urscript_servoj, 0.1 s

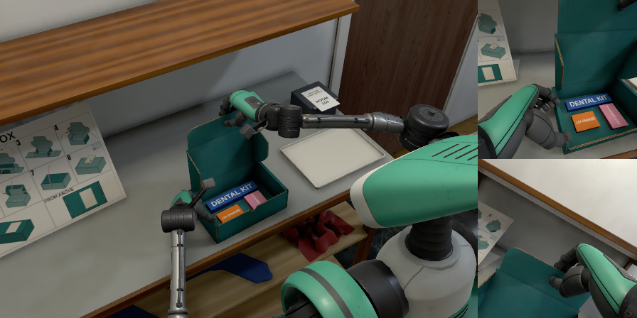R joints 96 20 -79 91 25 -64 78, 658 67 274, 52 24 -82, 84 5 55, 0, tips 15 37 124, 20 52 125, 4 50 125, -14 49 122, -28 54 109. L joints 29 47 -16 110 58 -62 47, 555 193 90, 4 -59 -81, -99 -13 4, 58, tips 16 -11 124, 21 -84 126, 4 -83 125, -13 -84 122, -27 -85 109. Torso joints 213. Base. Camera -223 529 1110, 62 -35 -70, -50 -87 -1
servoj([1.6829, 0.3489, -1.3822, 1.5958, 0.4313, -1.1120, 1.3676]) # right
rq_move(255) # right
set_thumb([0.015, 0.037, 0.124]) # right
set_index([0.020, 0.052, 0.125]) # right
set_middle([0.004, 0.050, 0.125]) # right
set_ring([-0.014, 0.049, 0.122]) # right
set_little([-0.028, 0.054, 0.109]) # right
servoj([0.5107, 0.8218, -0.2841, 1.9201, 1.0054, -1.0905, 0.8276]) # left
rq_move(102) # left
set_thumb([0.016, -0.011, 0.124]) # left
set_index([0.021, -0.084, 0.126]) # left
set_middle([0.004, -0.083, 0.125]) # left
set_ring([-0.013, -0.084, 0.122]) # left
set_little([-0.027, -0.085, 0.109]) # left
set_torso([0.213])
set_base([0.000, 0.000, 0.0000])

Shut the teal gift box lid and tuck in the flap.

servoj([1.6144, 0.4061, -1.4377, 1.7616, 0.1045, -1.1445, 1.5358]) # right
set_thumb([0.017, 0.056, 0.116]) # right
set_index([0.020, 0.043, 0.121]) # right
set_middle([0.005, 0.046, 0.123]) # right
set_ring([-0.012, 0.045, 0.120]) # right
set_little([-0.027, 0.052, 0.108]) # right
servoj([0.4870, 0.8199, -0.2923, 1.9157, 0.9874, -1.0659, 0.8087]) # left
rq_move(93) # left
set_thumb([-0.005, -0.008, 0.122]) # left
set_index([0.021, -0.083, 0.125]) # left
set_middle([0.004, -0.082, 0.125]) # left
set_ring([-0.013, -0.083, 0.122]) # left
set_little([-0.028, -0.085, 0.109]) # left
set_torso([0.211])
set_base([0.000, 0.000, 0.0001])
